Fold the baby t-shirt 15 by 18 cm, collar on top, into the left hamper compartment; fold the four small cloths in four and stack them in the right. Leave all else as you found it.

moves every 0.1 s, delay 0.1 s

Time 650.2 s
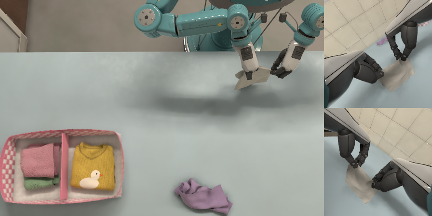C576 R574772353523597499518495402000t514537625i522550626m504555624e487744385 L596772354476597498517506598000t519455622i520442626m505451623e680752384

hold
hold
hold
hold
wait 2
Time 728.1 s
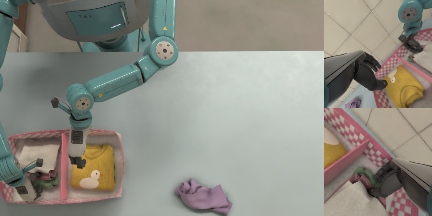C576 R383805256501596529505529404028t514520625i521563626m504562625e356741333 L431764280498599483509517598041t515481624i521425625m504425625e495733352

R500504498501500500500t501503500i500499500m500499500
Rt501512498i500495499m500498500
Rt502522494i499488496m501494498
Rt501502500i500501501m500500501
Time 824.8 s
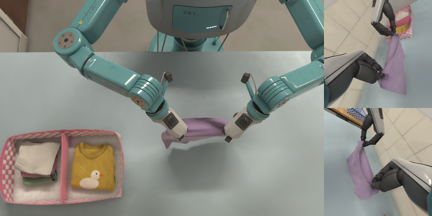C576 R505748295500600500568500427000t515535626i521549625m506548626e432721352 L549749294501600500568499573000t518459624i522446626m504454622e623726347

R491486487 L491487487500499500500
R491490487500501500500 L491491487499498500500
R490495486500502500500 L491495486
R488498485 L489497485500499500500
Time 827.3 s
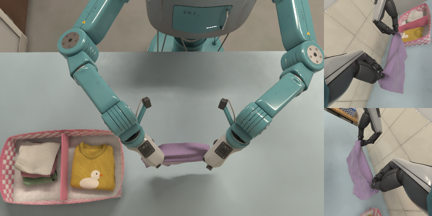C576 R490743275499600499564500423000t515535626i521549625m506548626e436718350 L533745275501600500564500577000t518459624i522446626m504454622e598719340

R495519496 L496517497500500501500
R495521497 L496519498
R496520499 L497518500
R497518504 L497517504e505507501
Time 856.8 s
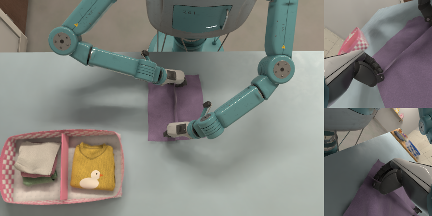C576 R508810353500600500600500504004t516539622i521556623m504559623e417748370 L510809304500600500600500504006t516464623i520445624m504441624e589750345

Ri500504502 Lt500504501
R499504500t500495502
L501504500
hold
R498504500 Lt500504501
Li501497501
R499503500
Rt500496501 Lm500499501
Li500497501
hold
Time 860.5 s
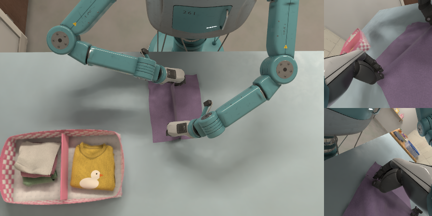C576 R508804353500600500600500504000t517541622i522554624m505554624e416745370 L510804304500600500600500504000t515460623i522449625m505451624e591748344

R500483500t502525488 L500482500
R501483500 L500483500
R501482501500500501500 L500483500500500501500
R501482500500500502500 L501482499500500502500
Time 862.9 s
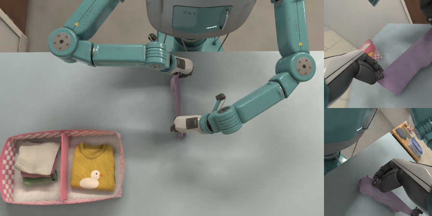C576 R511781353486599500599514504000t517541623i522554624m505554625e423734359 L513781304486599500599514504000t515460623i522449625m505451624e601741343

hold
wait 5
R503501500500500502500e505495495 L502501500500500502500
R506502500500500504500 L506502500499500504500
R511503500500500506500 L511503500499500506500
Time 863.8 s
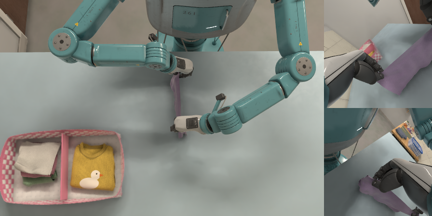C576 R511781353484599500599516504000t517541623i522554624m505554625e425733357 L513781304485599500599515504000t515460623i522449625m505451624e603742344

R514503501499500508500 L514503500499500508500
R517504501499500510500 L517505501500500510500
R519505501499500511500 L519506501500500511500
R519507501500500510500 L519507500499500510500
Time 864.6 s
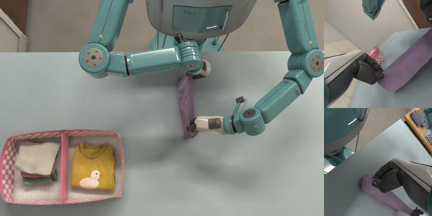C576 R524786354460592498591540504000t517541623i523554624m505554625e451731344 L526785304460592498592540504000t515460623i522449625m505451624e618755353

R515512501500500505500t502526488 L515512501500500505500
R516513502500500505500 L516513500500500505500
R516513502500500504500t503525488i493486493m500491495 L516514500500500505500e508509510
R516512501500500503500 L516513500500500504500
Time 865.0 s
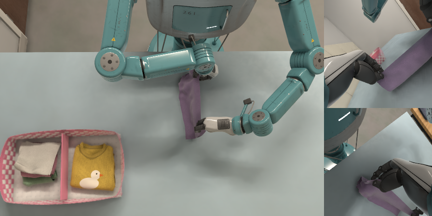C576 R530791354452588498588548504000t515543622i527552624m505553625e462733342 L532790305453588498588547504000t515460623i522449625m505450624e622760358

R516512501500500503500i494484492 L516513500499500503500
R516513502t506525488i498482492 L516513500499500502500
R517513502499500501500m501490495 L517512500500500502500
R517512501499500501500 L517512500
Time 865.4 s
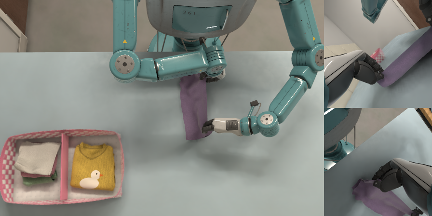C576 R537796354449586498586551504000t512543622i523552624m504554625e471736342 L539796305450586497586550503000t515460623i522449625m505450624e625763362

R517512501500500501500 L517513500500500502500
R517512501500500501500 L517512500
R517512502m500489495e518511504 L517512501
R516511502500500500500e516517506 L516510500
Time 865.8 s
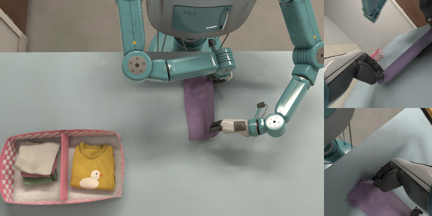C576 R544801354447585498585553503000t512543622i522552625m504554625e480739343 L546801305448585497585553503000t515460623i522449625m505450624e627766365

R515510501e514521508 L515509500
R514508500t507526487i497482491e512521509 L514507500500500501500
R513507501e512519509 L513507500
R513506501e511515508 L512507500
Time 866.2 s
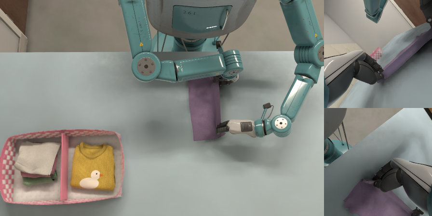C576 R551805355447585498585553503000t512543622i523552625m502554625e485747347 L553805305447585497585553503000t515460623i522449625m505450624e628766367

R512506501e511512507 L511506500
R509505501500500500500 L509504500
R506503501 L506503500
hold
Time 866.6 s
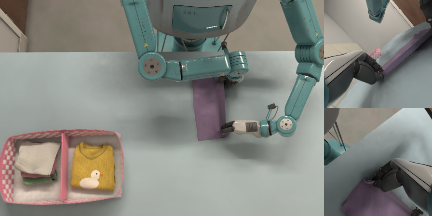C576 R555807355446584498584554503000t512543622i523551624m502554625e489750349 L557807305447585497584553503000t515460623i522449625m505450624e629767368

hold
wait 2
Rt506521490i497487494m502492496 Lt503476489i497516492m500504497
Rt504502498i498502499m501505499 Lt501495497i498499498m499491500
Rt503480502i499519501m501519500 Lt500518501i499482501m499478502
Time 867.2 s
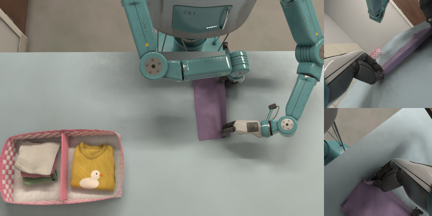C576 R555807355447585498585553503000t512543622i523551624m503554625e489750349 L557807305447585497585553503000t515460623i522449625m505450624e629767368

Rt503471502i499521501m501523500 Lt500526502i500473501m500475502
Rt502472502i499522501m501519500 Lt500526502i500476500m500481501
Rt500486500i499513500m501513500 Li500488500m500490500
Rt500496500i499512500m500511501 Lt500514500i499497499
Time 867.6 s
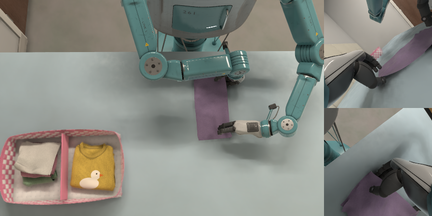C576 R555806355447585498585553503039t515517624i521570625m504572624e489750349 L557806305447584497584554503037t515476624i522423626m504424625e629766368

Ri499512500m500511501 Lt500515500
Ri499512501m500511502 Lt499516501
Ri500512501m500511502 Lt499516501
Ri500513501m500511502 L502504501t499516501
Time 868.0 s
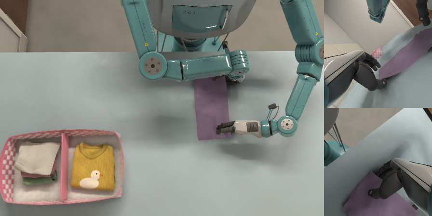C576 R555806355447585498585553503045t515515624i520574624m504576624e489750349 L557806305447584497584554503043t516479623i521422625m504422625e629766368

R501503499m500511503 L503504500t499516501
R501502499i500514501 L503503500t499517501
R501502499i501514501m499511503
R502502499 L503502501t499516500
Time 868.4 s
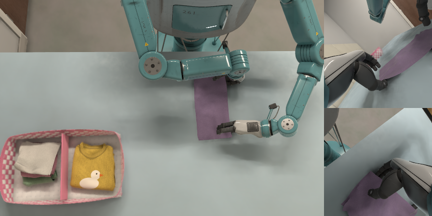C576 R555806355447585498585553503047t515515624i520577625m504578625e489750349 L557805305447584497584553503046t515483624i521422625m504422625e630766368

R503500499 L504501501
R503499499 L504500500
R502497499 L504498500
R501494499500501499500i500506500m500504500 L503495501501500499500t500508500
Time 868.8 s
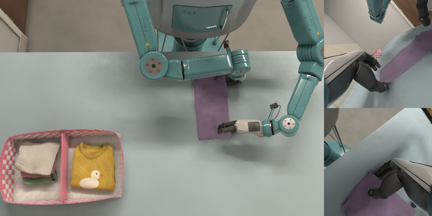C576 R556804355447585498585553504053t515515624i521584626m504584627e490749349 L558804305447585497585553503054t515491624i521422625m504422625e631766368

R499491498500502497500i500503500m500501500 L503492501501498497500t500504500
R497487497500504494500i500494500m500494499 L502488502501496495500t500495500
R496484497500507491500i500491500m500492499 L502485503502494493500t500490500e517484502
R495484496500508489500i500492500 L502484503502493491500t500490500
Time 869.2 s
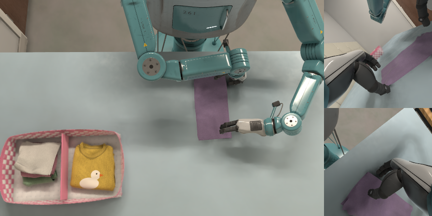C576 R556800355453588500588547500054t515515624i521585626m504583626e485749347 L560800306452588497587548508057t515494624i521422625m504422625e636761369

R494485495500508489500 L502484502502493490500t500493500
R495488496500507490500i500498500 L502487502502493492500
R496491498501506493500 L501490502501495494500
R498495499501504496500 L501494501501497496500
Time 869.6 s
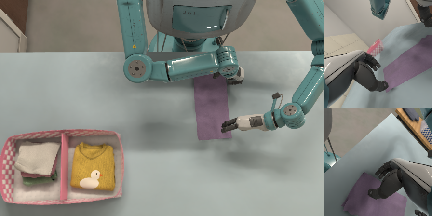C576 R554794353467594505594533489049t515515624i521579626m504579626e476750346 L561794307464593495591536518049t515486624i521422625m504422625e641755369

R499498499500501498500
L500500500
R500500500500500500500
hold
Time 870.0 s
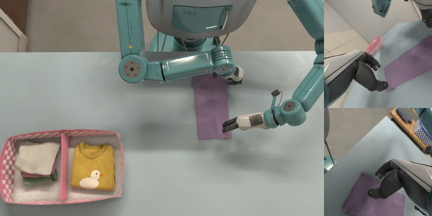C576 R554793353470595505594530488048t515515624i521579626m504579626e474750346 L561793307467594495592534520048t515485624i521422625m504422625e641754369

hold
R498500499500501500500 L500500501500499500500
R496500498500503499500 L500500502501497500500
R492499497500506497500 L500500504502495499500
R489499495501509496500 L499499505503493498500
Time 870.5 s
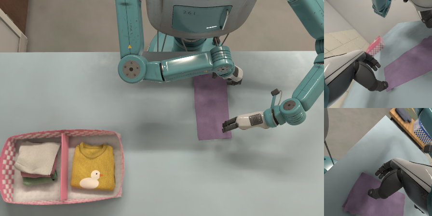C576 R553793353471596506594529484048t515515624i521579626m504579626e472751347 L561793307467594495591533523048t515485624i521422625m504422625e643753370

R486499493501511495500 L499498506504490498500
R485498493501513495500 L499498507504488498500
R483498492501515494500 L500498508505487497500
R482498491501516494500 L500498509505486497500
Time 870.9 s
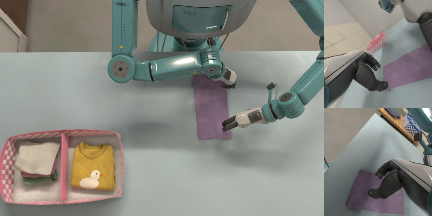C576 R547792350480597512592522468048t515515624i521579626m504579626e461754349 L561793310471596495588528539048t515485624i521422625m504422625e646750372

R481498490500517494500 L500498510505485498500
R483498490500517494500 L499499511505484498500
R484499490501517494500 L499498510506484498500
R485499490501517494500 L499499510506484498500
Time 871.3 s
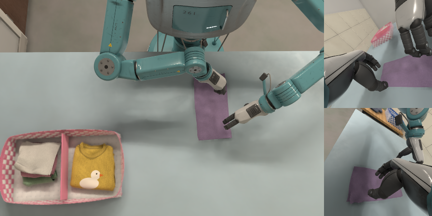C576 R540792346493598516583514446048t515515624i521579626m504579626e450757353 L561792314476597496578522559048t515485624i521422625m504422625e649748374

R488499491501516494500 L500499510505485499500
R491500491500515495500e487503507 L500499510504486499500
R494501491500514496500 L500501510504486500500
R495502491500514497500 L499503510504486500500
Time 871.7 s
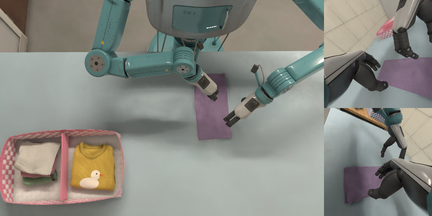C576 R536791342505598517569508428048t515515624i521579626m504579626e444759356 L561791319478598498563515576048t515485624i521422625m504422625e649750376

R496504490499515497500 L499504511504485500500
R496506489498516497500 L498505512504484500500e497507501
R496507489497516497500 L498507513504484500500
R497508489497516497500 L497508513504484500500
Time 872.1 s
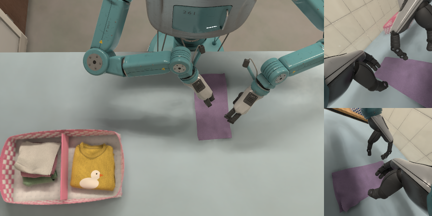C576 R534793337514598513551504414048t515515624i521579626m504579626e444762359 L561793324478598499544511589048t515485624i521422625m504422625e648753377

R497509489497515498500 L497509513504485500500
R498510490498514498500 L498510512504486499500
R498511492498513498500 L498510510503488500500
R499511493498511499500 L497510509502490500500
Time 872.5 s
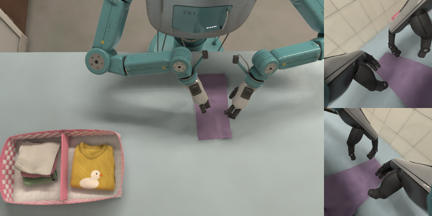C576 R533797333519598506531500405048t515515624i521579626m504579626e445767362 L560797329479598500524505597048t515485624i521422625m504422625e645759377

R500510495498507499500 L497510507502492500500
R500510497499505499500 L498510504501495499500
R500511499 L498511502501498499500
R501511500 L497512501
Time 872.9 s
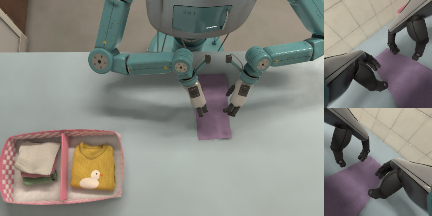C576 R533802331521598502521497402048t515515624i521579626m504579626e446770364 L559801332479598500514503599048t515485624i521422625m504422625e642763378

R502512500 L497513500
R503512500e502502501 L497512500
R503510500 L498510500
R502507499499500500500 L499507499
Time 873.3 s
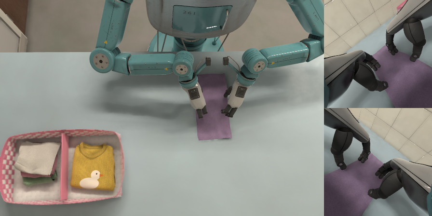C576 R534807331521598502521497402048t515515624i521579626m504579626e447771365 L557807332479598500514503599048t515485624i521422625m504422625e641766379

L499503500
hold
L500500500
hold
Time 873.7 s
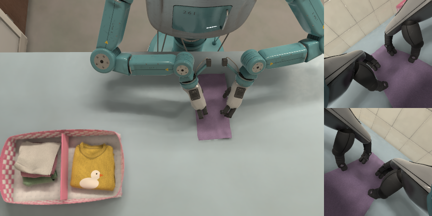C576 R535808330521598501521497402048t515515624i521579626m504579626e447772365 L557808332479598500514503599048t515485624i521422625m504422625e641766379

hold
R500501500 L500501500
R501503500 L500502500
R501504501 L499503500
R501504501 L499503500
Rm501500500
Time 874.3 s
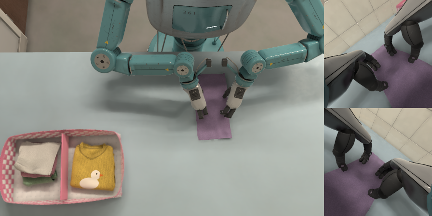C576 R535808330521598501521496402048t515515624i521579626m504579625e447772365 L557808331479598500514503599048t515485624i521422625m504422625e640766379

hold
R500504501 L500503500
Lt501499500
Lm500499500
hold
hold
Rt500499500m499500501 L500503500
Lm501499501
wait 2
Rt500505500i500494500m500495500 Lt500494500i500505500m500505500
Rt500510500 L500503501500500500500t500490500i500510500m499510500
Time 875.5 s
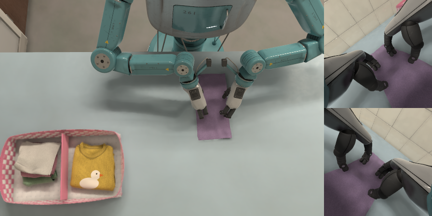C576 R535809330521598500521496402048t515515624i521579626m504578625e447772365 L557809331479598500514503599048t515485624i521422625m505422625e640766379

R500504501500500500500t500506500i500494500m500495500 L500504501499500500500t500489499i500506500m499503500
Rt500504500i500494500m500495500 Lt501478495i500513498m500507499
Rt500504500m500496500 L501503500500499500500t502470490i500518495m500510497
R500505500m500496500 Lt502475491i500517495
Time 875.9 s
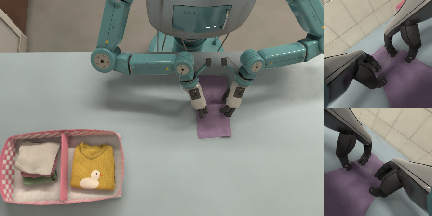C576 R535809331521598500521495402034t515522624i521570626m504572625e447772366 L557809332479598499514504599019t516467622i521434624m504430624e640767379

R500504500t501510498i500492498 L500502500t501487496i499510497m500508499
Rt502522494i499485495m500494498 L500502500t500498501i499504500
Rt502525492i499483495m500492498 L500502500t499503502i500502500m500501501
Rt501513496i499491498m500495499 Lt499505503i500501501m500500502
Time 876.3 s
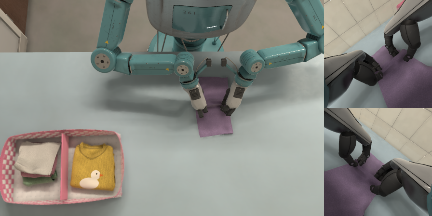C576 R535809330521598500521495402011t517536621i521558623m504566623e447773366 L557809331479598499513504599000t517455619i520441623m504440622e640767380

Rt499500501i500499501m500498501 L500502500500500500500t499506503i500500501
Rt499496502i500500501m500501502 Lt499506503i500498501m500499502
Rt499495502i500501501m500500502 Lm500499502
Rt499495502 L500503501t500503501
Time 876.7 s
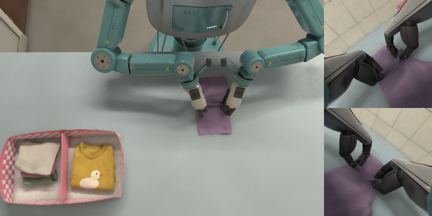C576 R535809331521598500521495402006t516538621i520557624m504563623e447773366 L557809331479598498513505599006t516462623i521441624m504440623e640767380

Rt499496502 Lt500503501i500499501
Rt499497501i501501501 Lt500504501
Rt500498501
hold
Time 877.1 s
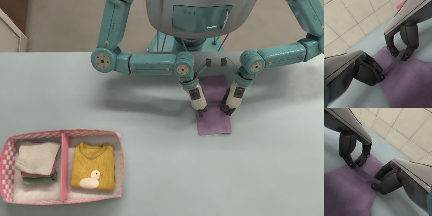C576 R535809330521598500521495402011t515534623i521558625m504562624e447773366 L557809331479598498513505599009t516464623i521439625m504441624e640767380

Rt500498500
hold
Rt500498500
hold
R500503501500500500500t500502500i500499500m500500501 Lt499500500i500501499m500499501
Rt501512497i499493498m500497500 Lt501491497i500507497m500502500
Rt502522492i499486494m500493498 L500503501500500500500t502480493i500514495m500506499
R500504500500501500500t503526489i499483492m500492497 Lt503475489i499516494m500508498
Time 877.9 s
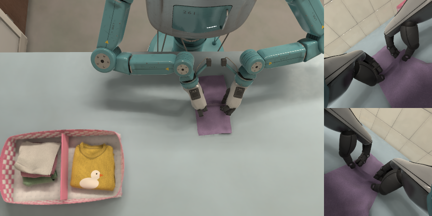C576 R535809331522598499521494402004t516538622i521555624m504560624e447773366 L557809331479598498513505599002t516460622i521443623m504442623e640767380

Rm500493498
Lt502479490i499515494m500506498
Rt502522490i497485493m500495499 L501503500i500516494
R499504501i497484493m500495499 Lt503478489m500506497
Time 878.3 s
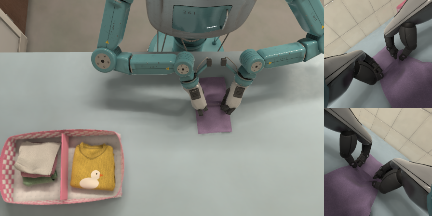C576 R535809330522598498520494402000t517541622i523554624m504556622e447773366 L556809331479598497514506599000t516458622i520444624m504445623e640767380

Rt502522490i498483493 Li499517493m501506498
Rt503523489m500494498 L501503500500500500500t503477489
Ri496482492
Lm500506498
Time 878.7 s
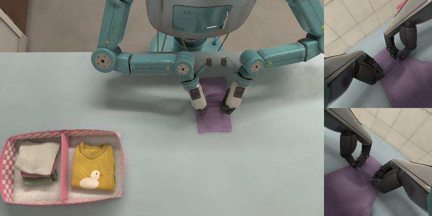C576 R535809331522598498520494402000t516542622i525553624m504555623e447773366 L557809331478598497514506599000t515458622i520444624m505447623e641767380

Rt502523489 Lt503476489i500518493
Ri494485493m501494498
Li500518492
Ri495484492 Lt504475488i501519492m500507498
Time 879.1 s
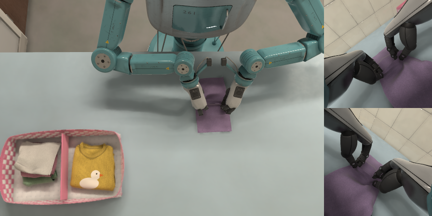C576 R536809331522598498521494402000t514542622i522554625m504555623e447773366 L556809331478598497514506599000t514458623i518444625m504447623e640767380

Ri498481491m500493498 Lm501507497
Lm501507497
Rt506523489 Lt505474487
hold
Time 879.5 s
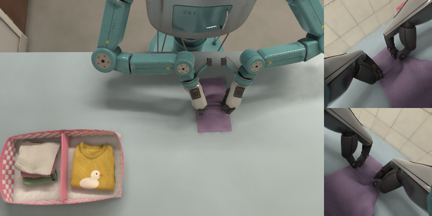C576 R536809331522598498520494402000t514542622i521554625m504555623e447773366 L556809331478598497514506599000t514458623i517445625m504447623e640767380

hold
R498503500 L502502500
R498501500 L502500500
R498497500 L501497500
R498493500500499500500t504524489m501493497 L502492500500499500500
R498489500 L502488499500499501500
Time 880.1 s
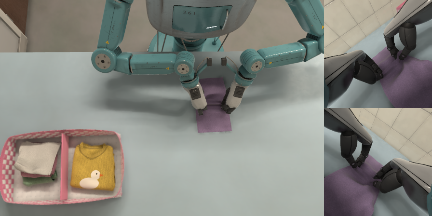C576 R535808331522598499521494402000t514542622i521554625m504555624e447773366 L556808332478598498514505599000t514458623i517445625m504447623e641767380

R499486499500500499500i498480491m500493497 L502486499
R499484499 L501484499
R499483499501500500500t504524488 L501483499500500500500
R498483500501500500500i496480490m501492496 L501483500
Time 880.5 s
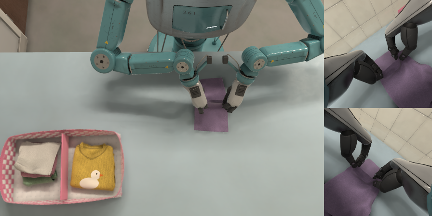C576 R535802331523597499521494402000t515542622i523553625m504554624e447771364 L556801332477597498513506599000t514458623i517445625m504448623e641765378

R499483500 L502483499500500501500
R498483500 L501482499
R498481499e500490492 L500482499
R497480499e500489491 L499480499
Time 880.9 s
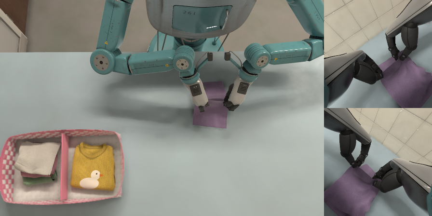C576 R535794331523597500521495402000t515542622i523553625m504554624e448768361 L556794331476597498513506599000t514458623i517445625m504448623e641763376

R496478498e500490491 L498478498
R496478498e500490492 L497477498500501499500
R495478498500501500500 L497477498
R494479499 L496479498
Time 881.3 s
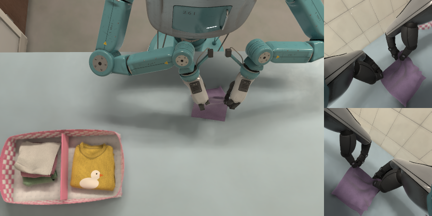C576 R534786330523597500521495402000t515542622i523553625m504554624e448765358 L555786331476597498514506599000t514458623i517445625m504448623e640761372

R493481499 L495481497e494490486
R491483497500501500500 L493482497500501500500
R488484497 L490483496
R485484497500501500500 L486484495500501500500
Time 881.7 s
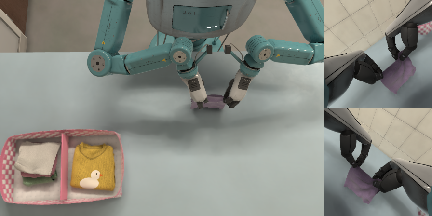C576 R531777329524597499520494402000t515542622i523553625m504554624e446760356 L552777330476597498515506599000t514458623i517445625m504448623e635757364

R482484496 L484485495
R481486495500501501500 L483486495500501500500
R482488496 L484488495
R486491497500501500500 L487491495500501500500
